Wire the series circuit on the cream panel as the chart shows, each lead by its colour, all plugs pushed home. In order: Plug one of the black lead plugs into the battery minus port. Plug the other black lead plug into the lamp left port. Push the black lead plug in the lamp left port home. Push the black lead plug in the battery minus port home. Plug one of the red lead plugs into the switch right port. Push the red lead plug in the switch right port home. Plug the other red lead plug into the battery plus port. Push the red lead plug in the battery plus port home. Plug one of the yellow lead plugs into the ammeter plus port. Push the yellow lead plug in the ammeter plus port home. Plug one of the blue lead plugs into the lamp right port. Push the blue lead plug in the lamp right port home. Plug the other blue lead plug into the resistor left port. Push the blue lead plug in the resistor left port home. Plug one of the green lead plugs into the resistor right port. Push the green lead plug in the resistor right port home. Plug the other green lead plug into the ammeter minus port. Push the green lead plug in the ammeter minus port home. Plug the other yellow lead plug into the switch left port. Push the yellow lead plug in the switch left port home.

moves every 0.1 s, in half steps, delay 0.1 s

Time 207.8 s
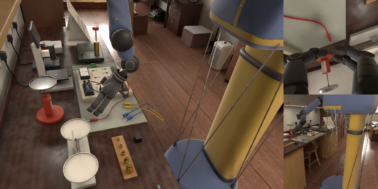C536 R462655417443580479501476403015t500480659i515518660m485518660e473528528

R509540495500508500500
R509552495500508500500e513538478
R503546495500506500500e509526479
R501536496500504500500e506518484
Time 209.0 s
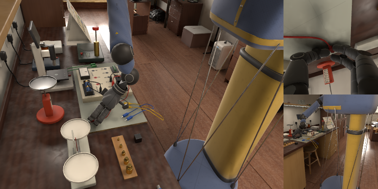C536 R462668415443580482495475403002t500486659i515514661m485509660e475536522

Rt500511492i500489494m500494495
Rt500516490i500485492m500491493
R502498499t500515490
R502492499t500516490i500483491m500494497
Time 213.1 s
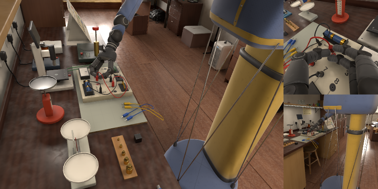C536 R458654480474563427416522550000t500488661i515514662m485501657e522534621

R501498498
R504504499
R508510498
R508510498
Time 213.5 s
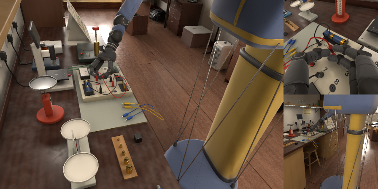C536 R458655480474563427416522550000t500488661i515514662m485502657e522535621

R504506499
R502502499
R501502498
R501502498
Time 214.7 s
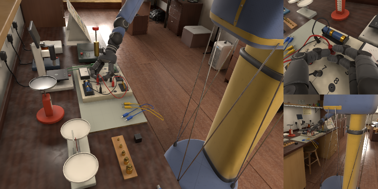C536 R458658481474566429417521551000t500488661i515514662m485500656e522536620

R502504499512500497500t500516488i500481489m500496497
Rt500518487i500480489m500495496
hold
R502500499502500499500t500517488i500481490m500495497
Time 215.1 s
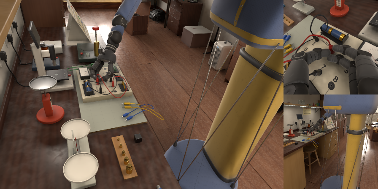C536 R458659481475570433417520552000t500488661i515514662m485500656e520535619

Rt500519487i500480489m500494497
Rt500514490i500484492m500496497
Rt500505497i500494498m500499499
Rt500499500i500501500m500501500
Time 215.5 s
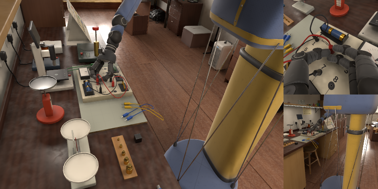C536 R458659481475570433417520552000t500488661i515514662m485500657e520535619

Rt500498500i500502500m500502500
Rt500496500i500504500m500504500
Rt500495500i500505500m500505500
Rt500493499i500507499m500514502
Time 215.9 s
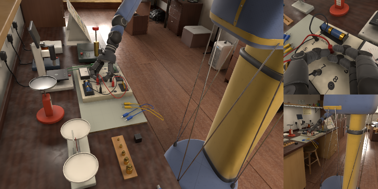C536 R458660481475570433417520552002t500485661i515516662m485503657e520535619

Rt500496498i500502499m500513502
Rm500511502
Rt500500499m500505502
R502496499502496501500i500498499
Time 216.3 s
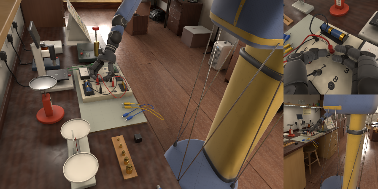C536 R458660481475570433417520552015t500480659i515520661m485516659e520535619

R501490498520480513500m500502501e476478488
R499484496540462524500e456466475
R496480495550452530500e442458462
R495482497553446527500e435460452
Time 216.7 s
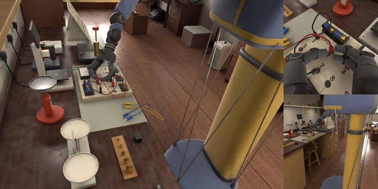C536 R458658481477578442408502538015t500480659i515518660m485518660e513529615

R495482497552442523500e428456441
R497486497551440519500e425460430
R497488497550438515500e421460418
R496490495550438509500e418460405
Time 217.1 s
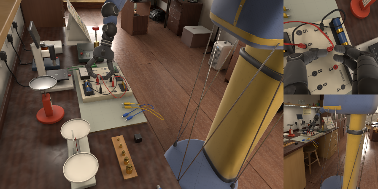C536 R457655481483592464402479494015t500480659i515518660m485518660e499521602

R495492495549436505500e419462394
R494494493546434502500e423464386
R496496493545432498500e427466377
R498498492542436495500e433466377
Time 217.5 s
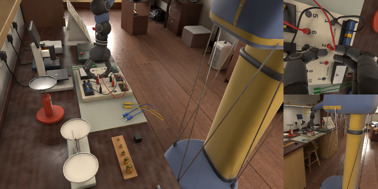C536 R455655481491599487418485445015t500480659i515518660m485518660e484513581

R499498496528460494500e458480414
R500496500513486496500
hold
hold
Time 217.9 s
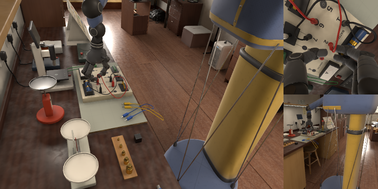C536 R455654481495600501433498425015t500480659i515518660m485518660e478510571

R503496495499500496500
R502494491497500490500t500505500i500496500m500496500
R502494493i500495500m500495500
Rt500505500m500495500
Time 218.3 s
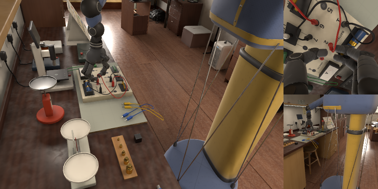C536 R455654480499600500433500426011t500482659i515516660m485517660e478510570

Rt500504500i500495500m500495500
Rt500504500i500495500m500495500
Rt500504500i500495500m500495500
Rt500501500i500499500m500495500
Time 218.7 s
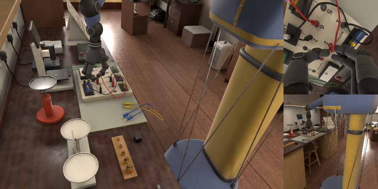C536 R455654480500600500433500426001t500487659i515511660m485511660e478510570

R502498501t500503497i500497498m500498498
R505500503i500496498m500498499
R505504503t500503498m500499499
R504506501t500504498i500495498
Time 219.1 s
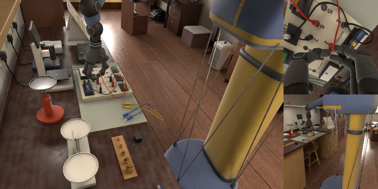C536 R455654481500600500433500426000t500488658i515511660m485507659e478510571

R502508499
R502510499t500505498m500499499
R502512499i500494498
R502514499
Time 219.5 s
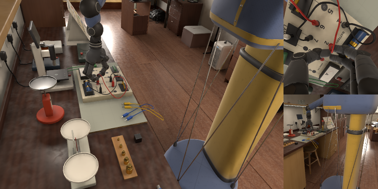C536 R455655481500600500433500426000t500488658i515511660m485506658e478511571

Rt500506497i500493498m500498499
R502508499
hold
Rt500507496i500492497m500498499
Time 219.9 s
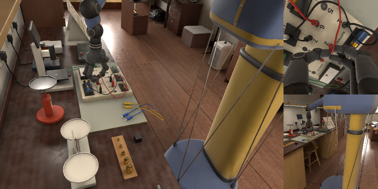C536 R455656481500600500433500426000t500489658i515511660m485504657e478512571

hold
R502502499
R502498499t500506497i500493498
R502496499t500502499i500497499
R502494499t500499500i500501500m500501500
R502488499t500498499i500502499m500503500
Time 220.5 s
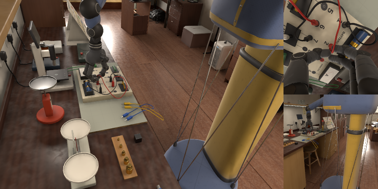C536 R455655481500600500433500426000t500489658i515511660m485504657e478512571

R502480499t500499500i500500499m500501500
R504470499t500496500i500504500m500508501
R506460498t500495501i500505501m500509502
R509444493t500487500i500514500m500516502e498468507
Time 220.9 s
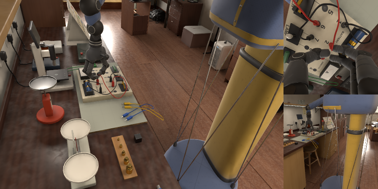C536 R456650481500600500433500426005t500485658i515515660m485511658e479509572

R519432484t500496500i500504500m500506501
R546428462500502508500t500499500m500503501
R575438442500504516500i500496501
R601460422501506525500i500498500e479498446
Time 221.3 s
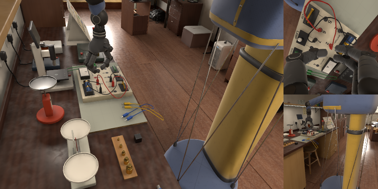C536 R464637474493600499432495427016t500480658i515519660m485518660e477503571

R613488413500508531500e470516405
R609516414500508531500e467536380
R597534423500508531500
R577556439499508527500
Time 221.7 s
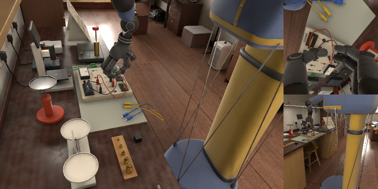C536 R484638457471596500431479430015t500480658i515518660m485518660e471509547

R561580456498506523500
R542584472499504519500e507582421
R532570481499502513500e510564445
R518542489e510538475
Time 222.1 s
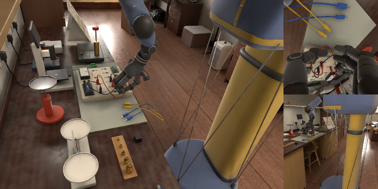C536 R494654450459591500432470433015t500481658i515518660m485518660e472525529

R509516495e505516496
Re502502506
R502498499
R502500499
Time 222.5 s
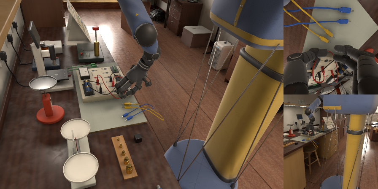C536 R495656449458591500433469433015t500481658i515518660m485518660e472526527

R511520501501486496500
R523544502503472489500
R524552504503472489500e511520553
R516546504500482492500e510514537
